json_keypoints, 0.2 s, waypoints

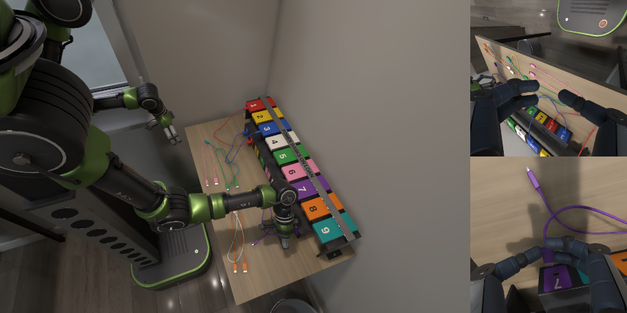R 504 -320 41, 3 4 -100, 14 99 4, 7, tips 0 -16 129, 12 3 131, -12 13 130. L 230 158 141, 24 -53 -82, 0 84 -54, 25, tips 0 22 130, 12 -20 130, -12 -21 131. Base. Camera 256 -504 910, 20 54 -82, 94 -33 1
{"right": {"points": [500.8, -324.6, 160.6, 502.1, -333.4, 40.2, 506.0, -306.4, 41.3], "thumb": [0.0, -16.4, 128.8], "index": [11.5, 3.3, 130.8], "middle": [-11.5, 12.7, 130.5]}, "left": {"points": [200.9, 220.6, 238.7, 230.0, 176.6, 128.6, 229.9, 138.6, 153.0], "thumb": [0.0, 21.6, 129.7], "index": [11.5, -20.5, 130.4], "middle": [-11.5, -20.7, 130.6]}, "base": [0.0, 0.0, 0.000]}

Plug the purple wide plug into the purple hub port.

{"right": {"points": [523.3, -326.8, 140.7, 529.5, -329.5, 20.5, 530.8, -309.6, 21.7], "thumb": [0.0, -11.9, 127.0], "index": [11.5, -0.3, 128.5], "middle": [-11.5, 8.8, 128.5]}, "left": {"points": [201.2, 220.6, 238.5, 230.4, 176.5, 128.4, 230.2, 138.5, 152.9], "thumb": [0.0, 21.7, 129.7], "index": [11.5, -20.6, 130.3], "middle": [-11.5, -20.8, 130.5]}, "base": [-0.1, 0.1, 0.000]}
